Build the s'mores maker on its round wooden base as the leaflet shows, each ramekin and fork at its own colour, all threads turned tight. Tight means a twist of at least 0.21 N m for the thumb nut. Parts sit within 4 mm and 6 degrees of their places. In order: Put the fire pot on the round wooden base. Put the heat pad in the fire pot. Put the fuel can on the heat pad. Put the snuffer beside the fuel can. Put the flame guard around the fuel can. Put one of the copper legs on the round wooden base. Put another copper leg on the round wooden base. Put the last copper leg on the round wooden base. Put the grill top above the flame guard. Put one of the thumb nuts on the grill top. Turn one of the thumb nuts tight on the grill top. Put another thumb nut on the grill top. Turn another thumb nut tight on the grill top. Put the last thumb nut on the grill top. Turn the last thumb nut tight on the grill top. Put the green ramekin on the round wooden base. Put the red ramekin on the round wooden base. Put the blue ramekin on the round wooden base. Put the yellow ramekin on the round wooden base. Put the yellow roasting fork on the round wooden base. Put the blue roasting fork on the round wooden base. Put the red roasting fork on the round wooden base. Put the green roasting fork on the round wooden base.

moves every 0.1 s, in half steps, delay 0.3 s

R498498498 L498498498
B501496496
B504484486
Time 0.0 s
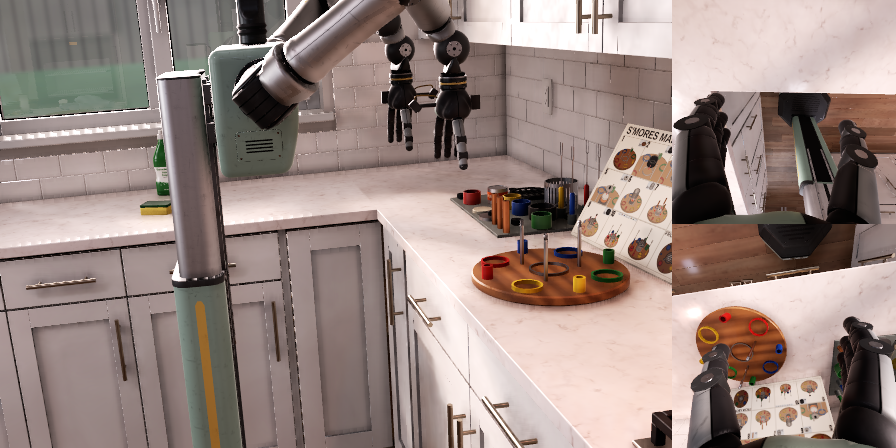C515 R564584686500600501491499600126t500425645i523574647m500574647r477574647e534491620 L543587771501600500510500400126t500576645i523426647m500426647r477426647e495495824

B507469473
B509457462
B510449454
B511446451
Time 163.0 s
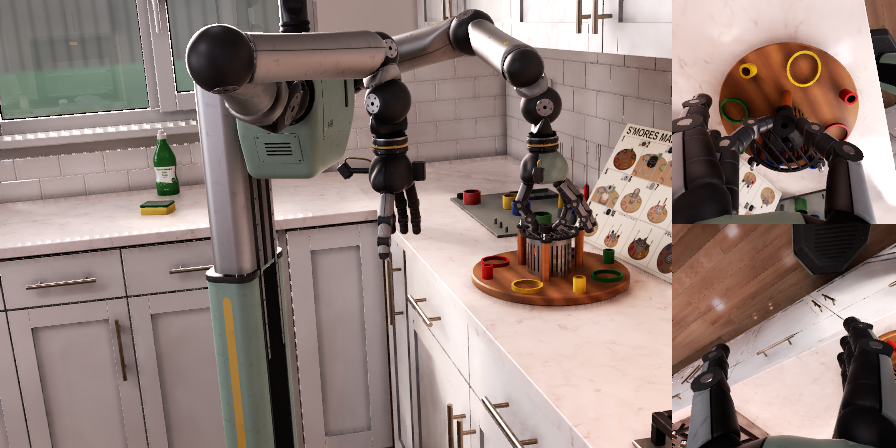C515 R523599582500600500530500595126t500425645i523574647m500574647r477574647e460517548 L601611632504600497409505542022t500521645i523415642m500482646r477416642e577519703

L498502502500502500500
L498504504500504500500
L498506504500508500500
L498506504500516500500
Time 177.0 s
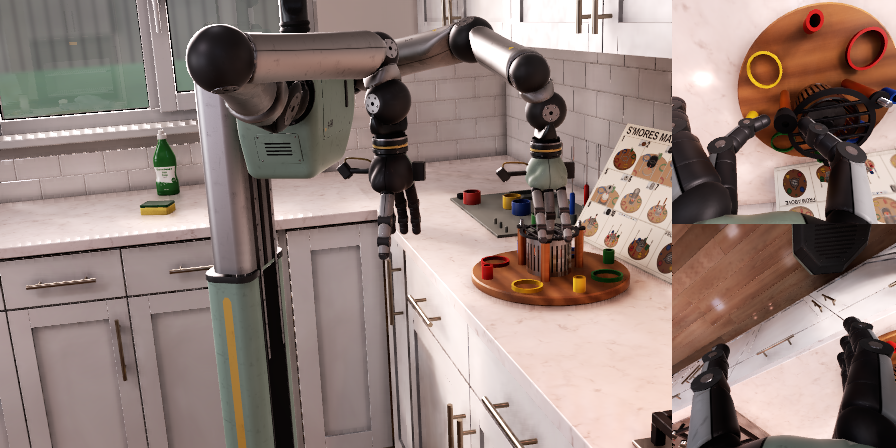C515 R523599582500600500530500595126t500425645i523574647m500574647r477574647e460517548 L601613632501600500497500600031t500526645i523398629m500476647r477398629e576523700

L498498504498386500500
L498498504498406500500
L500500504500450500500e498510496
hold
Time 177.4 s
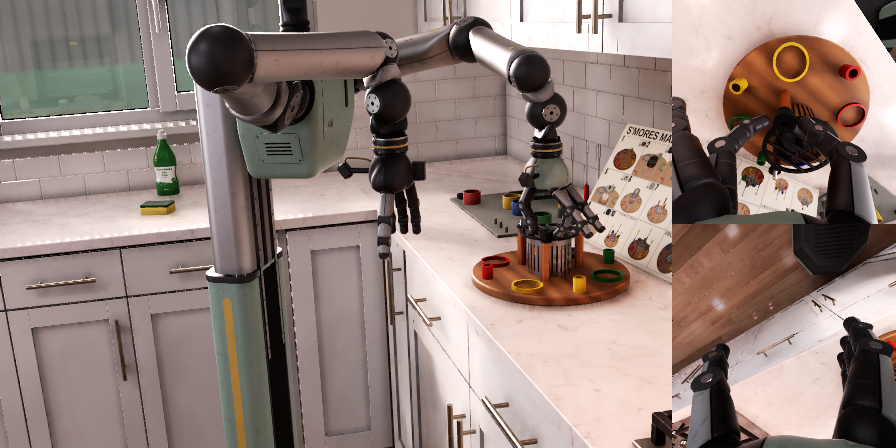C515 R523599582500600500530500595126t500425645i523574647m500574647r477574647e460517548 L601613632501600501423500563031t500526645i523398629m500476647r477398629e576523700

hold
L496498504500500500500
L498498504
Lt500497500m500504500
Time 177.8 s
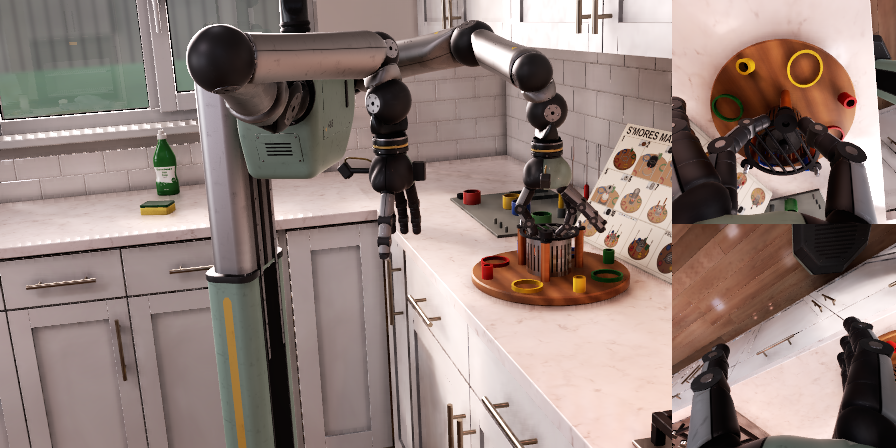C515 R523599582500600500530500595126t500425645i523574647m500574647r477574647e460517548 L601613632501600500406501535031t500526645i523398629m500476647r477398629e577525700

L498498504498504500500t500498499m500503499
L498498502498508500500t500491497i500502502m500514495r500502501e496490498
L498498502500514500500t500498500i500499500m500502500r500500499e491484491
L498498504500534500500t500497499i500500501m500504499r500500499
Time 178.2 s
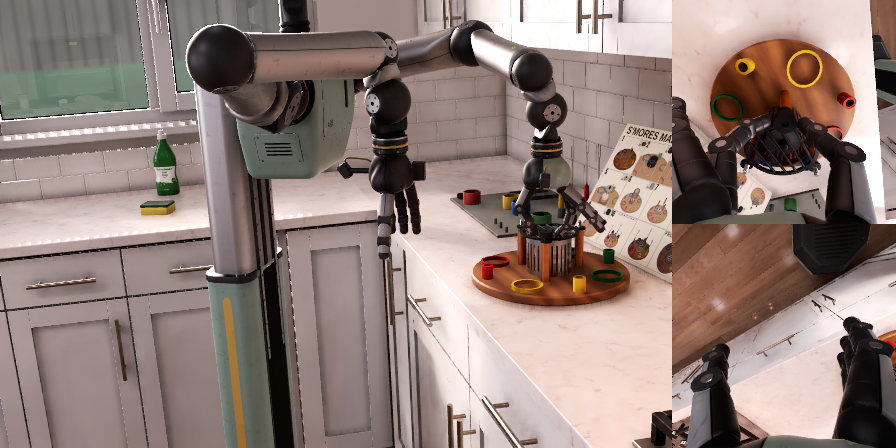C515 R523599582500600500530500595126t500425645i523574647m500574647r477574647e460517548 L601613632501600500406501535029t500525645i523398629m500478647r477398629e577525700

L498498504500572500500t500490497i500504504m500513496r500503503
L498498504500604500500t500483494i500506505m500524490r500503503
L498498504500612500500t500485494i500508507m500522490r500506505
L498498504500612500500t500486495i500507505m500520492r500506505
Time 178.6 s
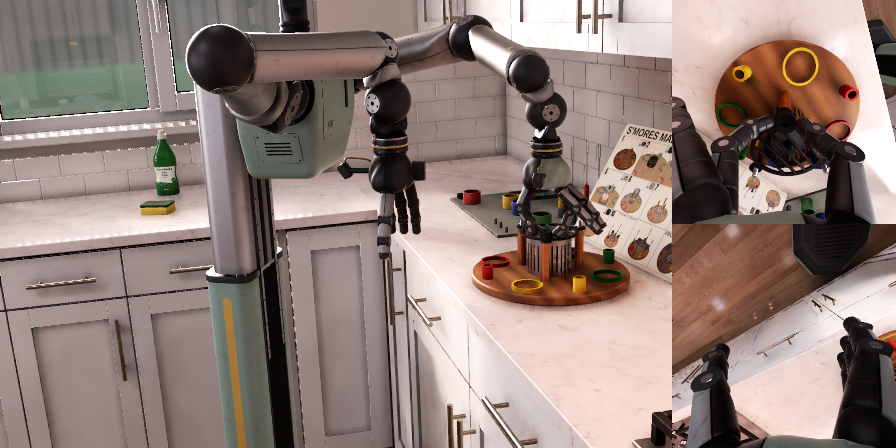C515 R523599582500600500530500595126t500425645i523574647m500574647r477574647e460517548 L601613632501600500416501554023t500523644i523397629m500482646r477399630e576522700

L498498504500612500500t500488496i500506505m500517493r500506505e483472486
L498498504500616500500t500489497i500507505m500516494r500507505
L498498504500616500500t500490497i500507504m500515495r500507504
L498498504500616500500i500504503m500514495r500507504
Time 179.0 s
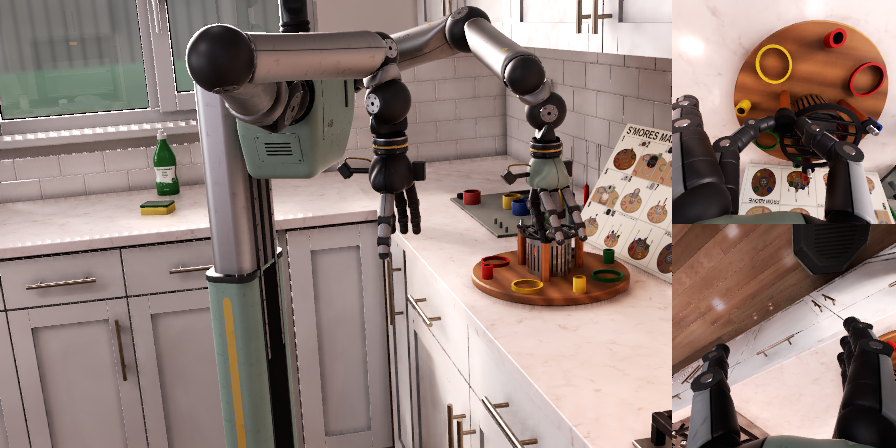C515 R523599582500600500530500595126t500425645i523574647m500574647r477574647e460517548 L601614632501600500485500599020t500521644i523407637m500483645r477404635e574518699

L498498504500612500500t500491497i500503502m500513495r500507504
L498498504500612500500i500503502m500512496r500507504e489490491
L500498504500610500500t500492498i500500499r500507504e495500493
L500498504500610500500i500499499m500511496e498504496
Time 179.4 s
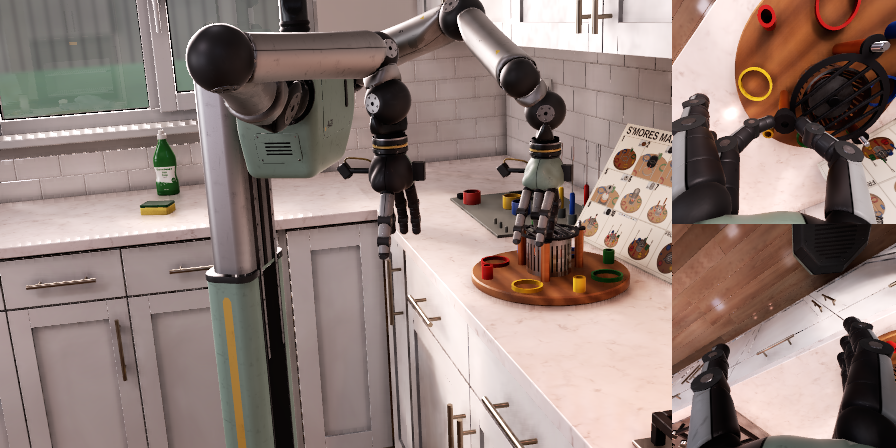C515 R523599582500600500530500595126t500425645i523574647m500574647r477574647e460517548 L601613632501600500567499574021t500521644i523412641m500483646r477413640e571511697

L498498504500610500500t500493498i500501500r500504501e500506496
L498500504500608500500t500494498i500505502m500510497e500506496
L500500504500610500500m500509497r500502500e498504496
L500498504500612500500t500495498i500505502e496500496
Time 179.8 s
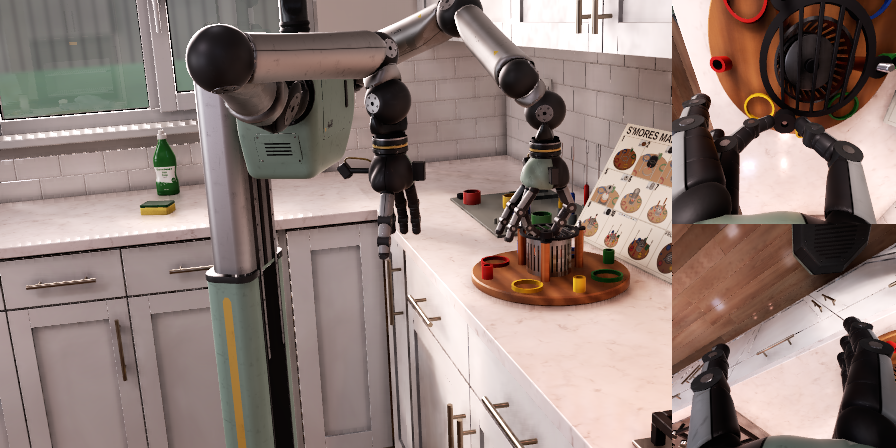C515 R523599582500600500530500595126t500425645i523574647m500574647r477574647e460517548 L601613632501600500600499500021t500521645i523414641m500482646r477420644e569509697

L498498504500612500500i500504502m500508497e498504496
L500500504500608500500e498504496
L500500504500610500500t500494498m500509497e497502494
L500498504500612500500t500493498m500511496e499504494
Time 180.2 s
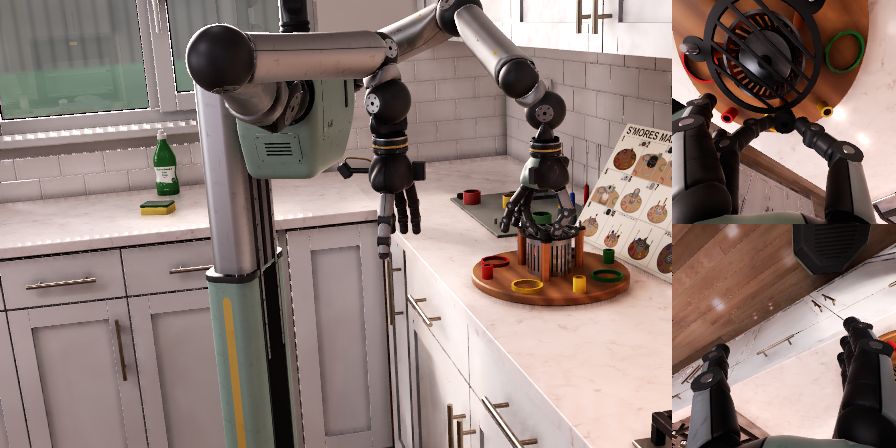C515 R523599582500600500530500595126t500425645i523574647m500574647r477574647e460517548 L601613632501600500566500425021t500521645i523420644m500482646r477423645e569509697

L500498504500610500500t500492498m500512496e500506496
L500498504500610500500t500491498e500506496
L498498502500608500500m500512496e498504496
L498498502500608500500e499504494
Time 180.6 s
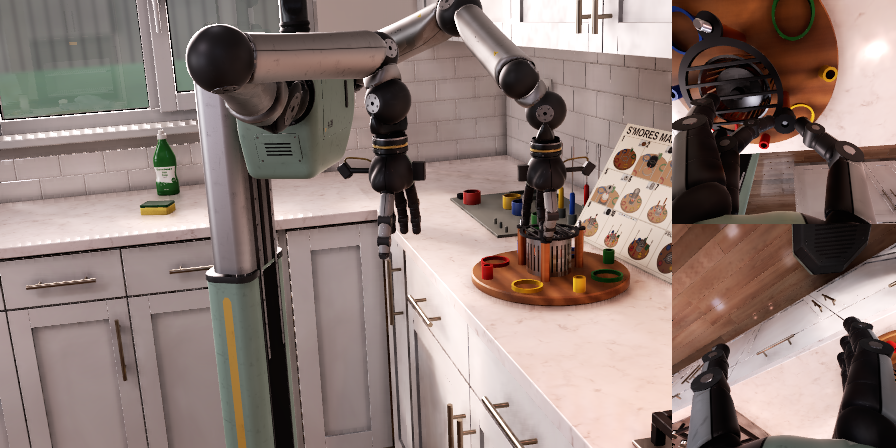C515 R523599582500600500530500595126t500425645i523574647m500574647r477574647e460517548 L601614632501600500487500401021t500522644i523422645m500483646r477423645e569509697

L500498502500612500500t500493498m500510497
L500500504500616500500t500494498m500509497
L498498504500592500500t500495498m500508497
L498500504500546500500i500499499m500507498r500498500
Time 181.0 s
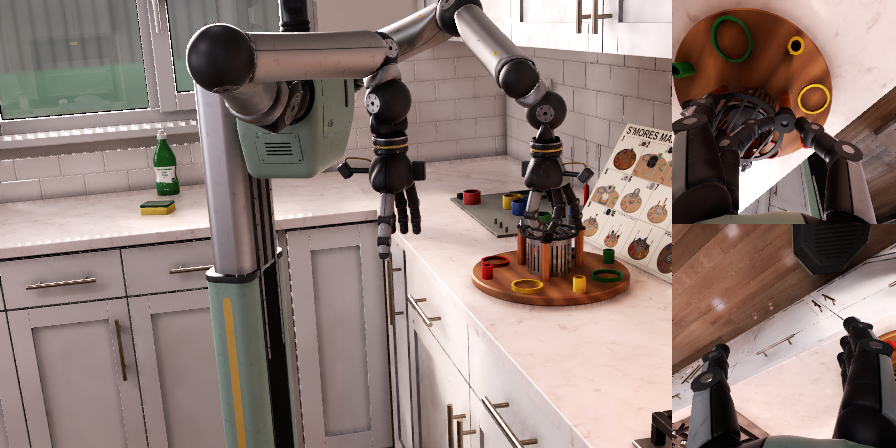C515 R523599582500600500530500595126t500425645i523574647m500574647r477574647e460517548 L601614632501600500418501443021t500521645i523422645m500482646r477423645e569509697

L500500504t500496499i500498499r500497499
Lt500495499i500497499
Li500499500m500509497
L498498504500498500500t500497499m500505499
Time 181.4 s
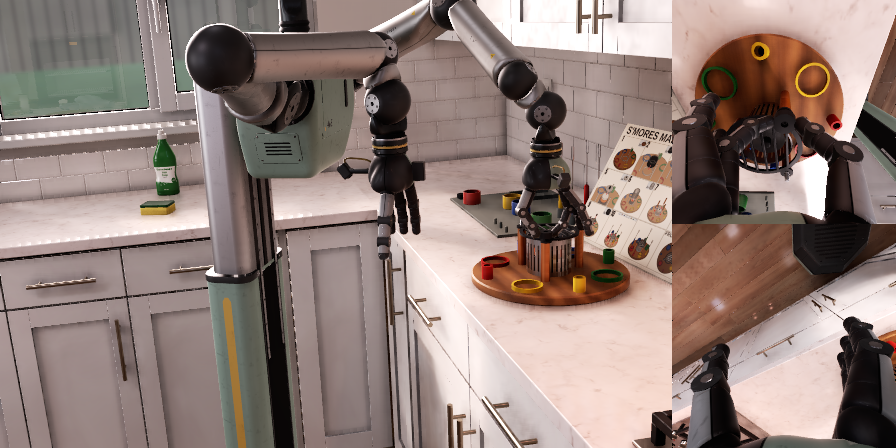C515 R523599582500600500530500595126t500425645i523574647m500574647r477574647e460517548 L601614632501600500400501493021t500521645i523422645m500482646r477421645e566505695

L498498504500492500500t500499500i500502500m500501500r500501500e506514499
L498500504500468500500t500501500m500499500e517526508
L500500504498426500500e529540513
L500498504500396500500t500501500m500499500
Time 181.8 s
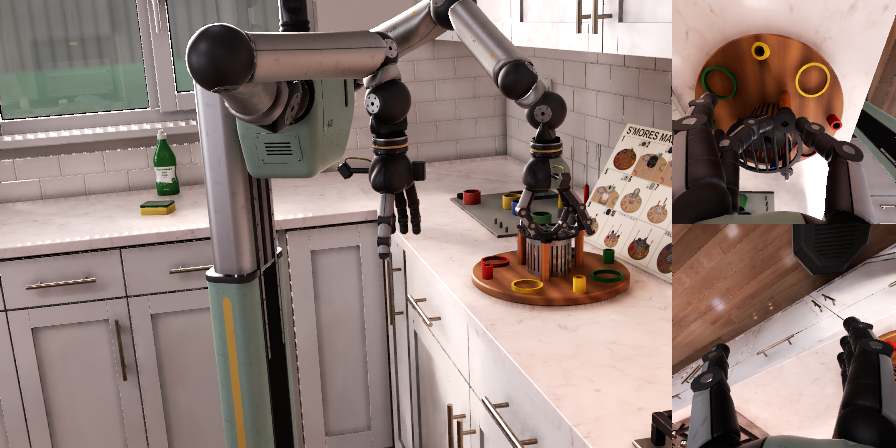C515 R523599582500600500530500595126t500425645i523574647m500574647r477574647e460517548 L601613632501600500400501492022t500522645i523420644m500482646r477420644e566505695

L498498504500386500500t500501500
L498498502500386498500t500502499m500497499
L498498502500386498500t500502499
L496498504500384500500i500498500m500498500r500498500
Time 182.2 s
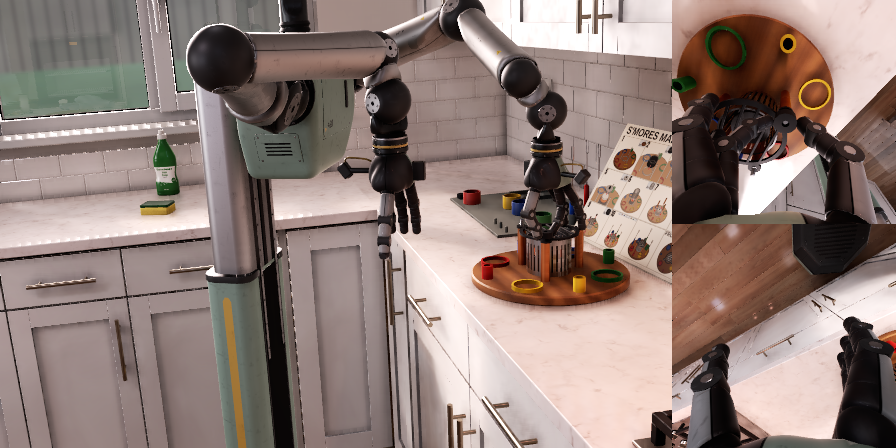C515 R523598582500600500530500595126t500425645i523574647m500574647r477574647e460517548 L601614632501600500423500436026t500524645i523422644m500480646r477421644e571511698

L498498504500390500500t500501500i500490495m500498500r500490495
L498500504500390500500i500483491m500498501r500483490
L496500502500392500500i500484490r500484490
L498498502500390498500i500487491r500487491e500514496
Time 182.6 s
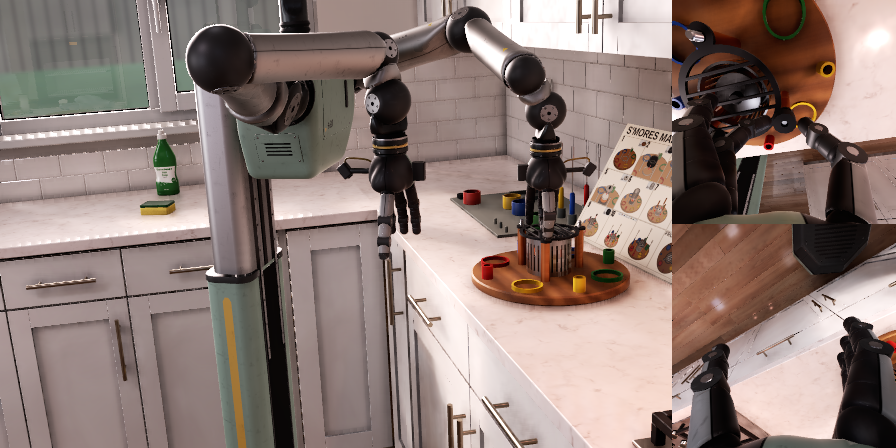C515 R523599582500600500530500595126t500425645i523574647m500574647r477574647e460517548 L601613632501600500500500400030t500526644i523420644m500478646r477419644e574518700

L498498502500388498500i500495496r500492494e498506496
L496498504500390500500r500495496e497500494
L498498504500390500500i500496496e496500496
L500498502500390498500r500499499e495502491
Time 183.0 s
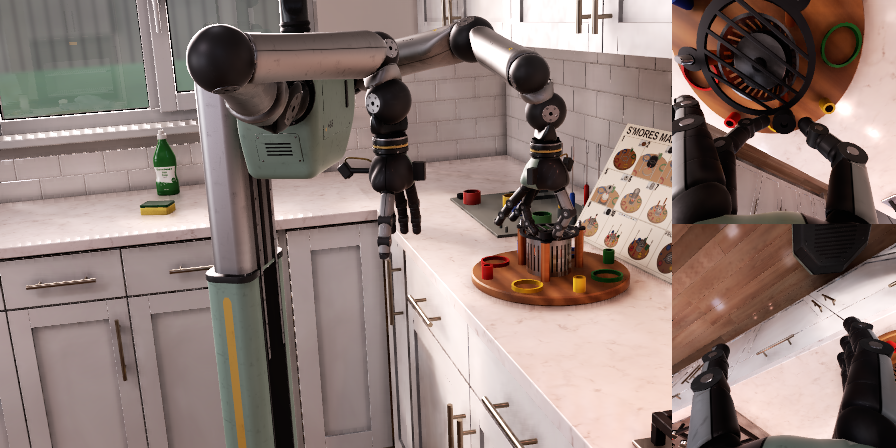C515 R523599582500600500530500595126t500425645i523574647m500574647r477574647e460517548 L601614632501600500574499433032t500526645i523403634m500476647r477402633e576523700

L498498502498390500500i500496497e497502492
L498498502498390500500i500498498e496496496
L498498502500390500500i500496496r500498498e497504494
L498498504500390500500i500498498e497506492
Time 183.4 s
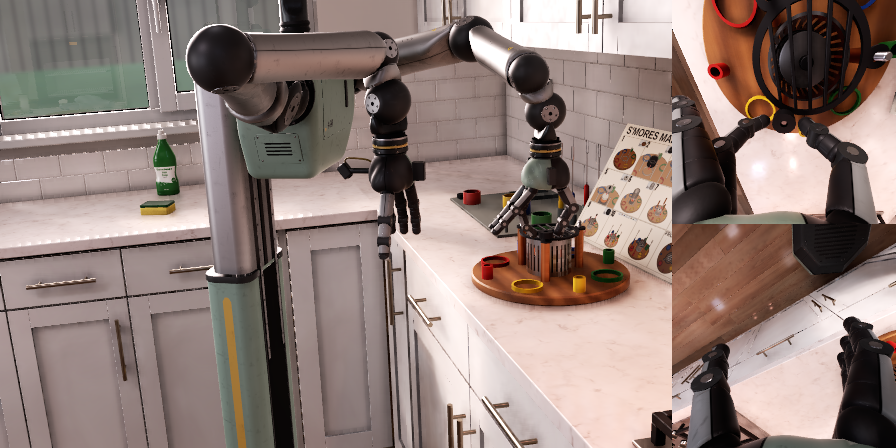C515 R523599582500600500530500595126t500425645i523574647m500574647r477574647e460517548 L601614632501600500599499510032t500526645i523401633m500476647r477398630e576523700

L498500504500388500500e497502494
L500498502500388500500e495498493
L500498502498392500500e498504496
L500498504500390498500e498506496
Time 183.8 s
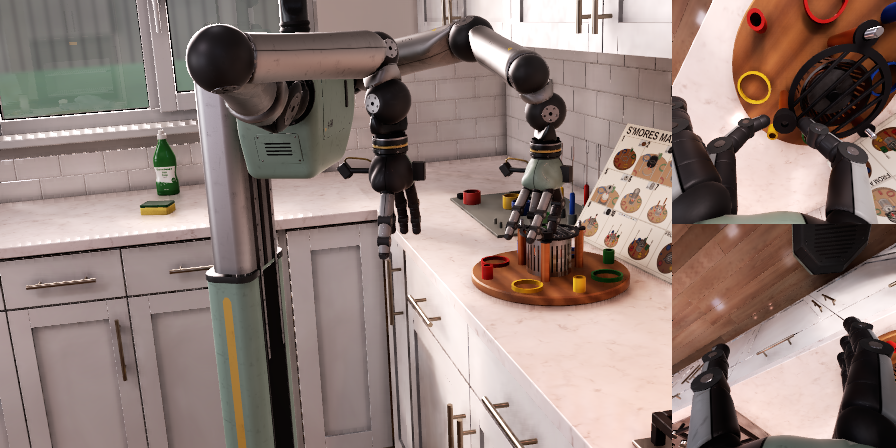C515 R523599582500600500530500595126t500425645i523574647m500574647r477574647e460517548 L601614632501600500559499581032t500526645i523398629m500476647r477399631e576523700

L498498504500390500500e497504492
L498498502498392500500e499506494
L500498504498388500500e500504498
L499498506500388500500
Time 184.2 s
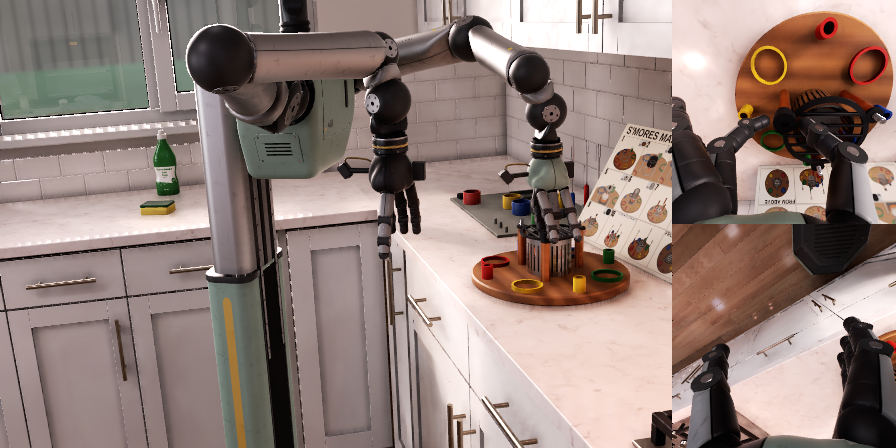C515 R523598582500600500530500595126t500425645i523574647m500574647r477574647e460517548 L601614632501600501479500598032t500526645i523397629m500476647r477399631e576523700

L498498504500410500500
L498500504500454500500
L500498504500488498500
hold
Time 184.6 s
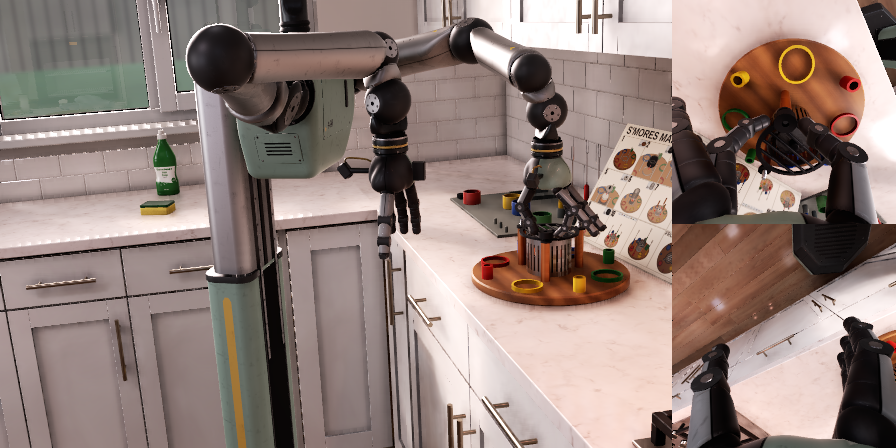C515 R523599582500600500530500595126t500425645i523574647m500574647r477574647e460517548 L601614632501600500414500551032t500526645i523397629m500476647r477399631e576524700

hold
L498498504500504500500t500498500m500503500r500498498e494490495
L498498504500506500500t500496500m500505500e494490495
L498498504500512500500m500505500e493488493
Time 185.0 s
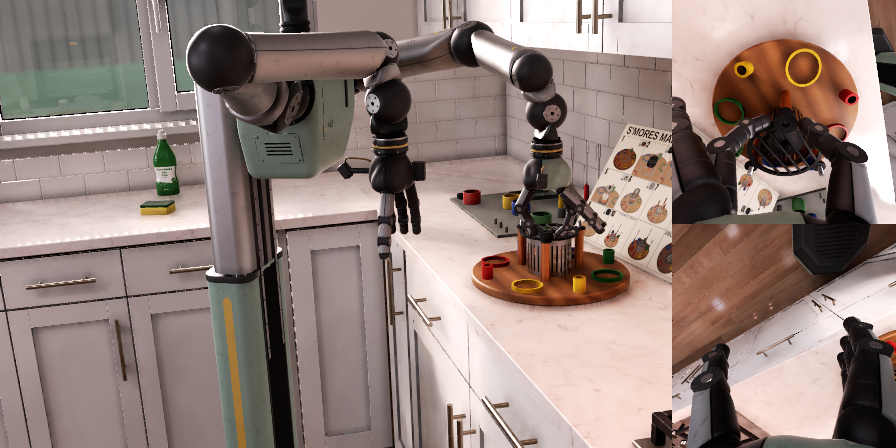C515 R523599582500600500530500595126t500425645i523574647m500574647r477574647e460517548 L601614632501600500409501540032t500526645i523397629m500476647r477399631e577526700

L498500504500524502500t500496500
L498498502500560500500t500496499i500501501m500507498r500498498
L498498502500596500500t500491498i500506505m500514495r500501501e487476489
L498498504500608500500t500489496m500516493r500505504
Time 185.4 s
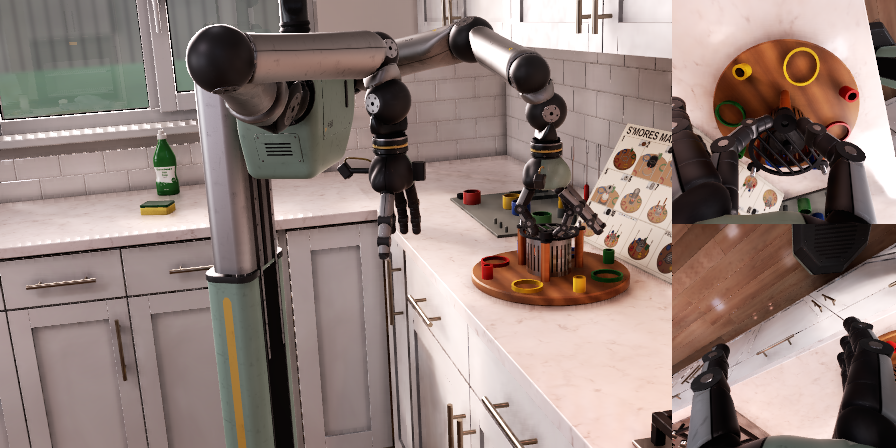C515 R523599582500600500530500595126t500425645i523574647m500574647r477574647e460517548 L601614632501600501412500547025t500523645i523397629m500480647r477400631e576523700

L498498504500610500500t500491497i500506505m500514495r500507506
L498498504500612500500t500491497i500506505r500507505
L498498504500612500500i500506505m500512496r500507505
L498498504500612500500t500492498i500507505r500506504
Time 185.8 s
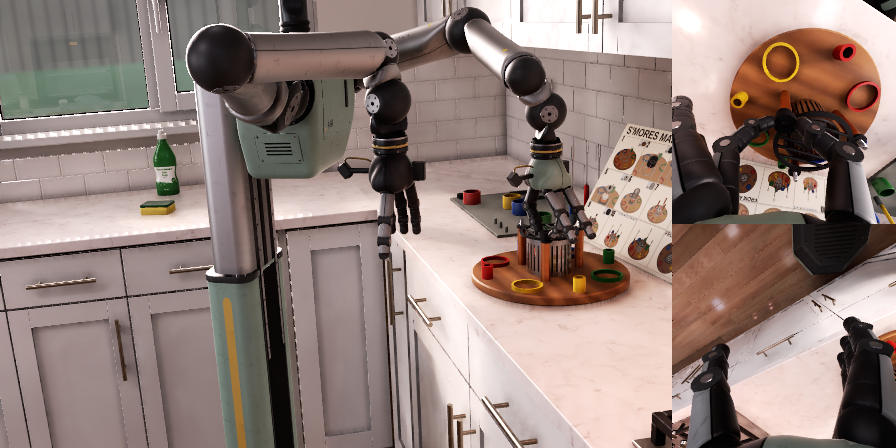C515 R523599582500600500530500595126t500425645i523574647m500574647r477574647e460517548 L601614632501600501464500593021t500521644i523402633m500483646r477403634e574518699

L500498504500612502500i500507504m500511496r500506504
L500498504500608502500t500493498i500504503e491490493
L498498504500606500500i500505503m500510497r500503502e496498496
L498498504500608500500t500494498i500505503r500502501e496500496
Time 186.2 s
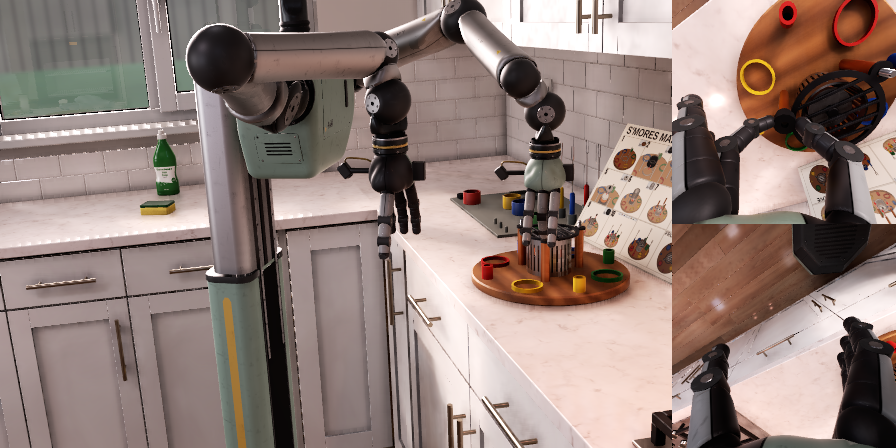C515 R523599582500600500530500595126t500425645i523574647m500574647r477574647e460517548 L601614632501600500547499588021t500521644i523409639m500482646r477411640e571513698

L498498504500612500500i500502501m500510497e496500496
L498498504500610500500i500501501m500510497e496500496
L500498504500610500500t500495498i500501500m500509497r500501501e498502496
L500498504500608500500i500500499e498504496
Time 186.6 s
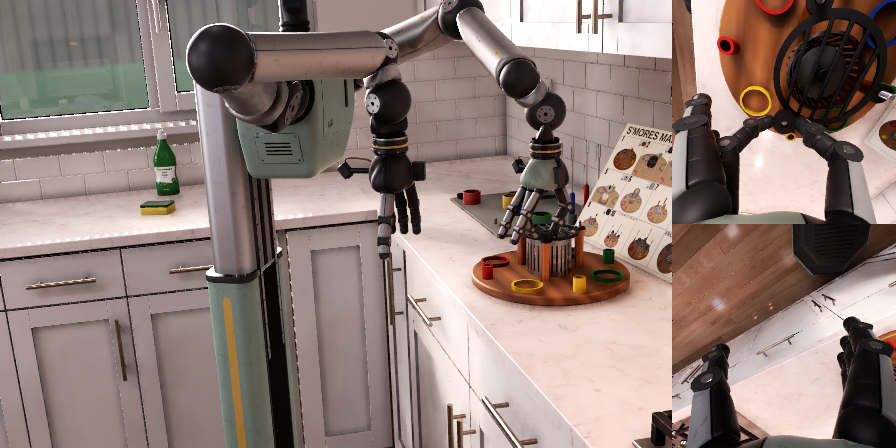C515 R523599582500600500530500595126t500425645i523574647m500574647r477574647e460517548 L601614632501600500597499526021t500521644i523415642m500482646r477415642e570510697

L500498504500610500500i500498498r500500499e498504496
L500498504500610500500i500502501r500496497e498504496
L500498504500610500500t500494499i500505503m500510497r500497498e498504496
L498498504500610500500t500493498m500511496r500503501e498502496
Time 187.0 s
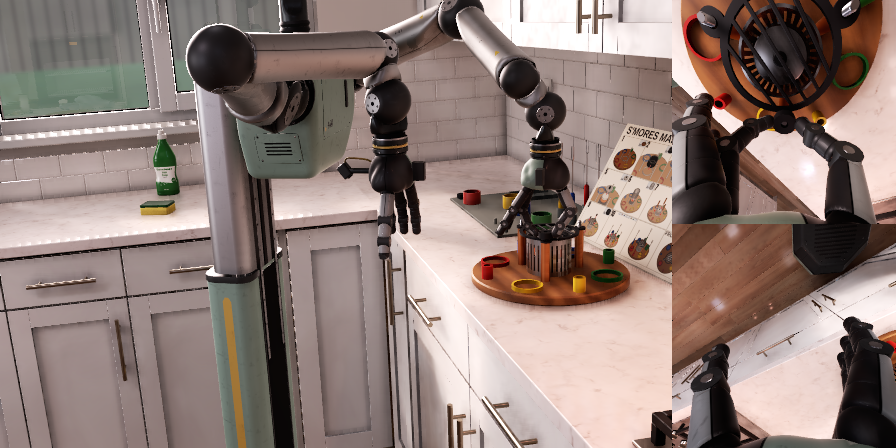C515 R523599582500600500530500595126t500425645i523574647m500574647r477574647e460517548 L601614632501600500584499445022t500521644i523416642m500482646r477415643e570510697

L498498504500608500500i500503501r500504502e496500496
L500498504500608500500t500494498m500509497r500504502e498502496
L500498504500610500500i500501500r500504502e498504496
L500498502500608500500i500501500e500506498
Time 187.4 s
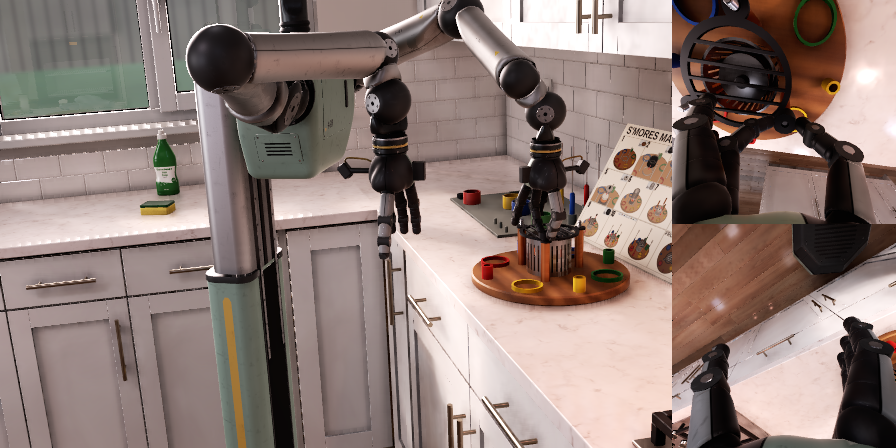C515 R523598582500600500530500595126t500425645i523574647m500574647r477574647e460517548 L601614632501600500516500401021t500522645i523420644m500482646r477416642e570510697

L498498502500610500500e499506494
L498498504500610500500e499504494
L498498504500610500500
L498498502500604500500
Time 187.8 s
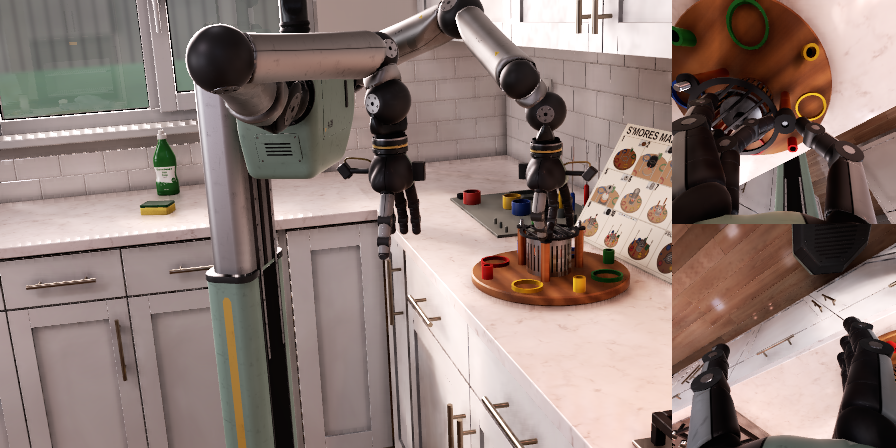C515 R523599582500600500530500595126t500425645i523574647m500574647r477574647e460517548 L601614632501600500437501422022t500522645i523421645m500482646r477420644e570510697

L498498504500566500500
L498498504500522500500
L500498504
hold
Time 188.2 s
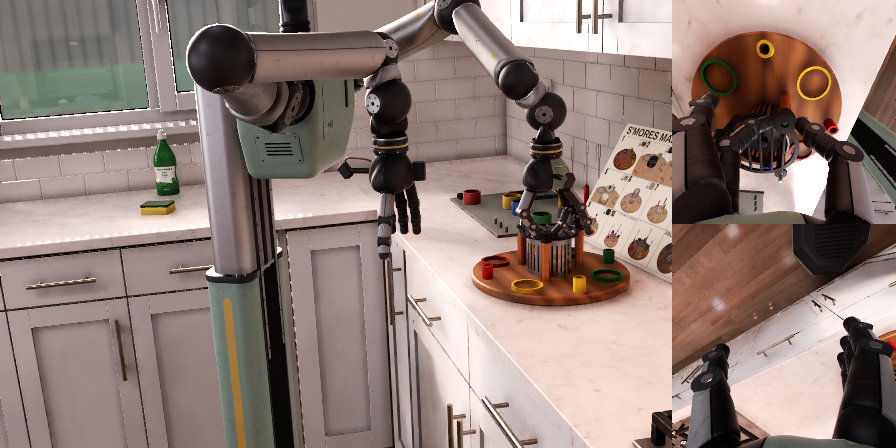C515 R523599582500600500530500595126t500425645i523574647m500574647r477574647e460517548 L601614632501600500401501489022t500522645i523422645m500482646r477420645e568507696

Lt500496499i500499500m500506498
L498498504500494500500t500498500i500499500m500502500
L498498504500482500500t500501500i500501500m500499500
L498498504500446500500i500501500e518528506
L498498504500408500500t500501500m500499500
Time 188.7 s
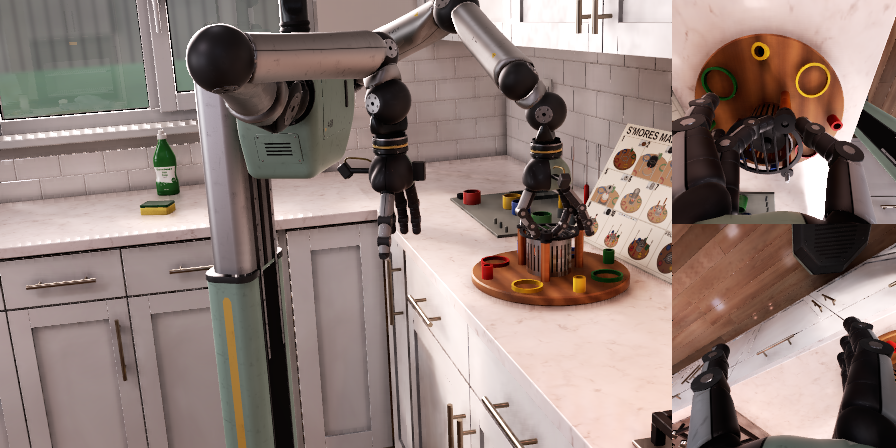C515 R523599582500600500530500595126t500425645i523574647m500574647r477574647e460517548 L601614632501600500400501493022t500522645i523421645m500482646r477420645e567507696

L500500504498390500500t500501500
L498500504498386500500t500503500m500498500
L498498504500390500500m500498499
L498498504500390500500i500495498m500497500r500496498
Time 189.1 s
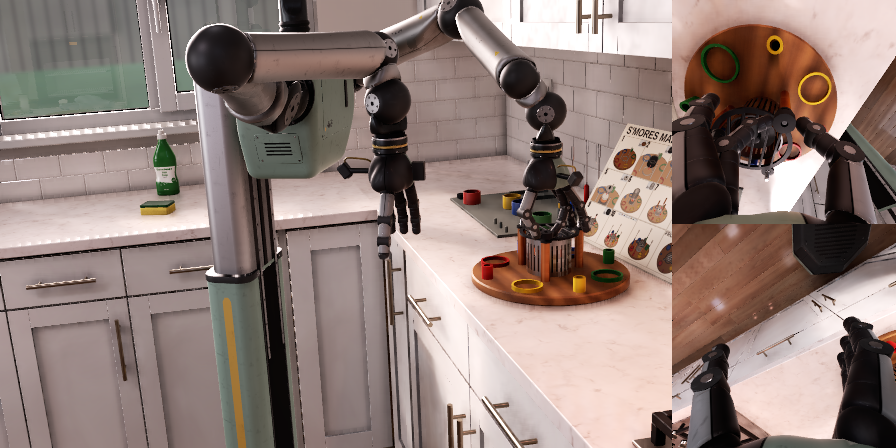C515 R523599582500600500530500595126t500425645i523574647m500574647r477574647e460517548 L601614632501600500411501455025t500523645i523422645m500480647r477420645e570511697

L498498504500386500500i500486493m500497500r500487492
L496498502500388500500i500483491r500486492
L496498502500388498500i500485490r500487491e503522494
L498498504500386500500i500490492r500488491e501514494
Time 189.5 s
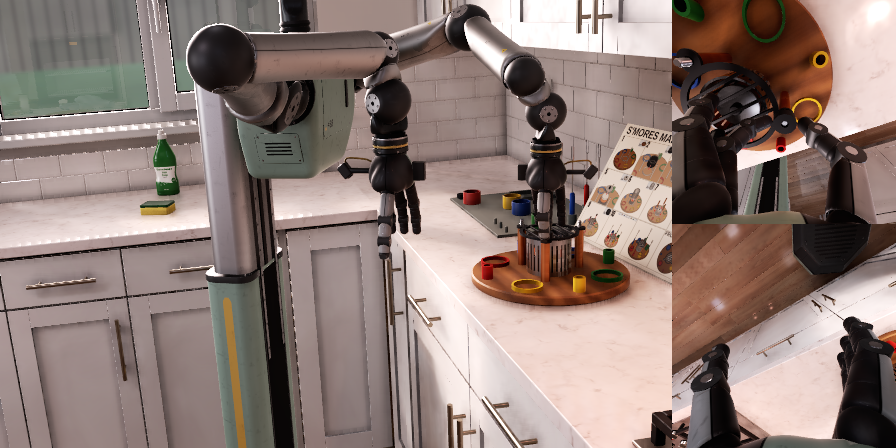C515 R523599582500600500530500595126t500425645i523574647m500574647r477574647e460517548 L601614632501600500477500403030t500526645i523421644m500478646r477420644e575517700

L498498502500388500500i500493494e495504489
L498500502500388500500i500495496r500494495e495502491
L498498502500388500500i500497497e497502494
L498498502500388500500e497502494
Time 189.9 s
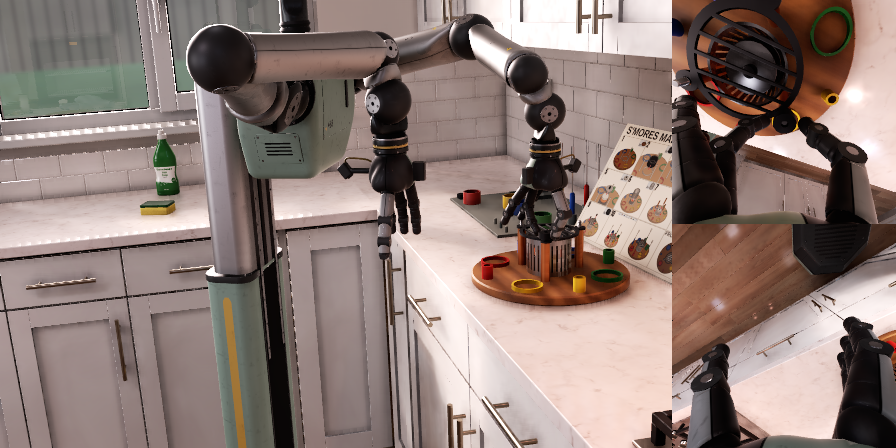C515 R523599582500600500530500595126t500425645i523574647m500574647r477574647e460517548 L601614632501600500558499419032t500526645i523403634m500476647r477404634e576522701

L498498504500388498500i500499499r500499499e497502494
L498498504500388500500e497504494
L498498502498386500500e497500494
L498498502500388500500e495500491
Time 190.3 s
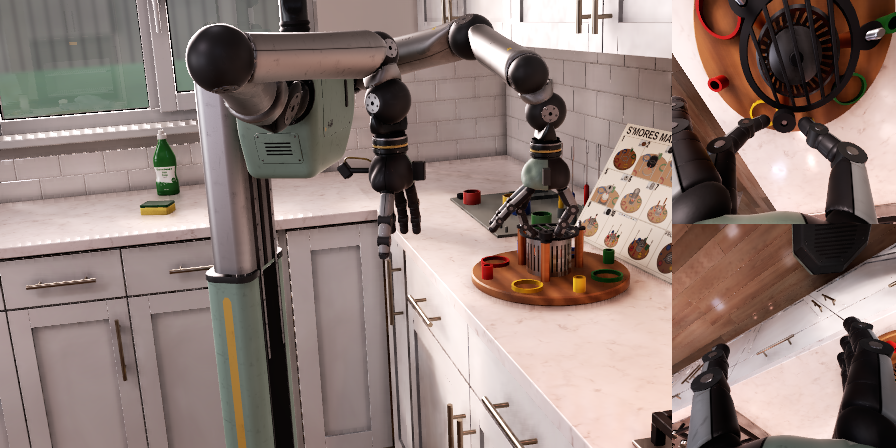C515 R523599582500600500530500595126t500425645i523574647m500574647r477574647e460517548 L601614632501600500600499491032t500526645i523399630m500476647r477398630e576522700

L498498502500388500500e497504494
L500498502500386500500e498508496
L500498504500390500500e498506496
L498500504500390500500e498502498
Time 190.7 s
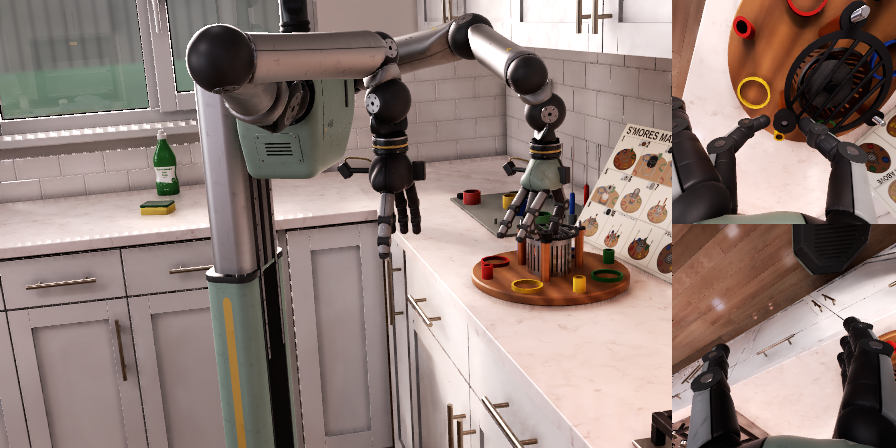C515 R523598582500600500530500595126t500425645i523574647m500574647r477574647e460517548 L601614632501600500572499569032t500526645i523397629m500476647r477398629e576521700

L498500504500388498500e496500496
L500498504500386498500e496500496
L498498504498388500500e500504498
L498498504498396500500
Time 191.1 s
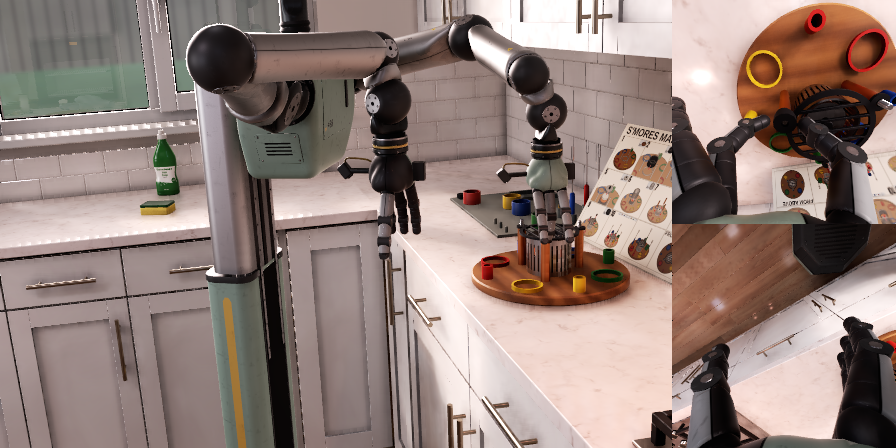C515 R523599582500600500530500595126t500425645i523574647m500574647r477574647e460517548 L601614632500600500495500600032t500526645i523397629m500476647r477397629e576522699

L498498504500436500500
L500498504500478500500
hold
hold
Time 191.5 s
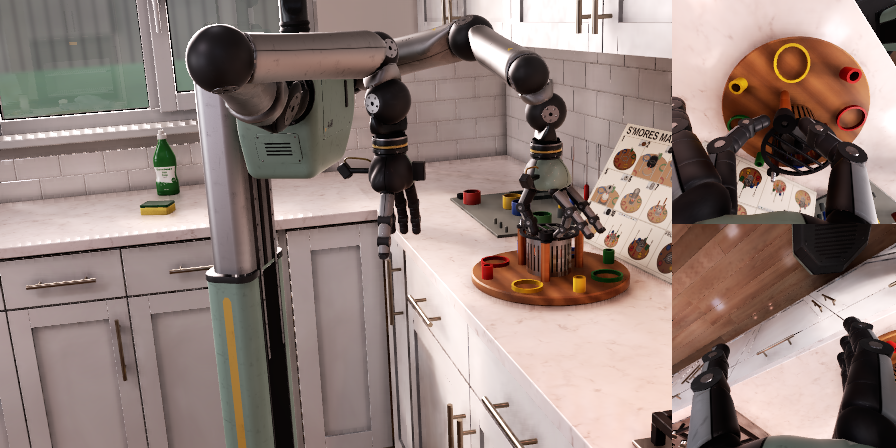C515 R523599582500600500530500595126t500425645i523574647m500574647r477574647e460517548 L601614632501600500422501563032t500526645i523397629m500476647r477397629e576523700

L498498504500502500500t500498500m500502500
L498498504500506500500t500495500m500505500
L498498502500512500500
L498498502500524500500t500495500m500505500e493490493
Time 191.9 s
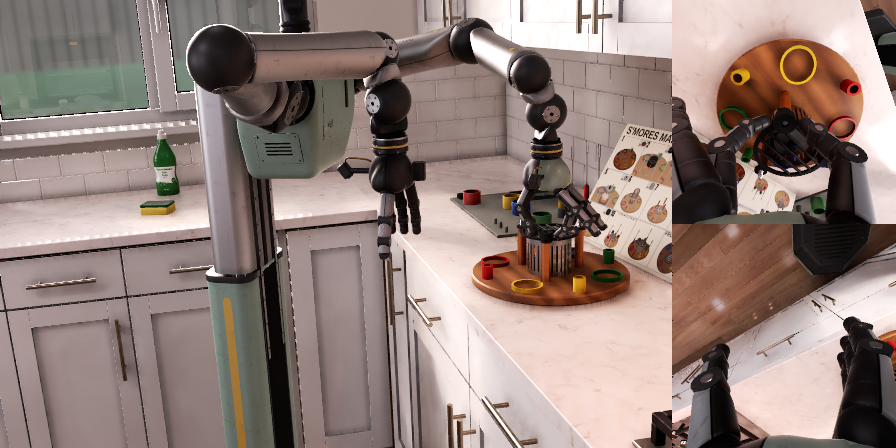C515 R523599582500600500530500595126t500425645i523574647m500574647r477574647e460517548 L601614632501600500416501555032t500526645i523397629m500476647r477397629e576524700

L498498504500560500500t500498500m500505500
L498498504500596500500t500495498i500501501m500508497r500501501
L498500502500612500500t500484494i500505504m500523490r500505504
L498498502500614500500t500476489i500506505m500535481r500506505e483470488
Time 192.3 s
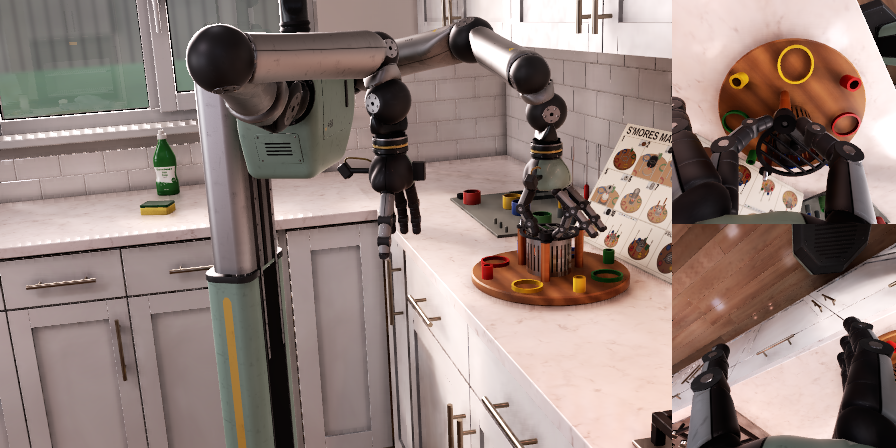C515 R523599582500600500530500595126t500425645i523574647m500574647r477574647e460517548 L601614632501600500422500563024t500522645i523397629m500481647r477397629e576523699

L498498504500614500500t500475489i500506505m500534481r500506505
L498498504500616500500t500475489i500506505r500506505
L498496504500614502500i500506505r500506505
L498498504500612502500i500507505m500533482r500507505
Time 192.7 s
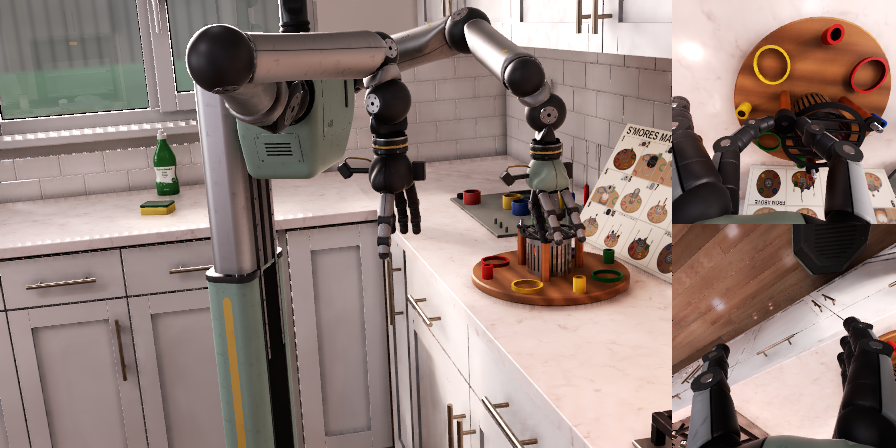C515 R523599582500600500530500595126t500425645i523574647m500574647r477574647e460517548 L601614632501600500490500600020t500521645i523401632m500483646r477401632e573517698

L498498504500614500500i500507504r500507504e493494493
L498496504500614500500t500477490i500507504r500507504e500504498
L498496504500616500500i500507504m500533483r500507504e500504498
L498498504500614500500i500507504r500507504e498502496
